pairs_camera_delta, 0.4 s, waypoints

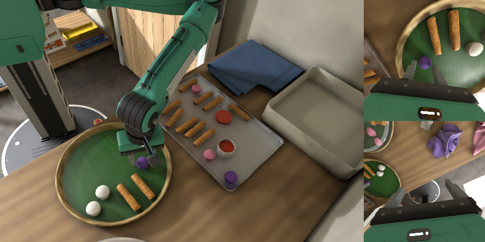R -470 109 412, -7 60 79, -92 27 -28, 110. L -111 106 731, -7 60 80, -96 17 -22, 44. Base. Camera 1475, 6 -61 -79

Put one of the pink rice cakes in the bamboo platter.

R: position x=+0 y=+0 z=+0 rotation rx=-0.1 ry=+0.0 rz=+0.0 | L: position x=+40 y=-70 z=+20 rotation rx=+0.2 ry=-2.3 rz=-2.9 grip=+3 | base forward=+0 left=+0 turn_left=+0.0
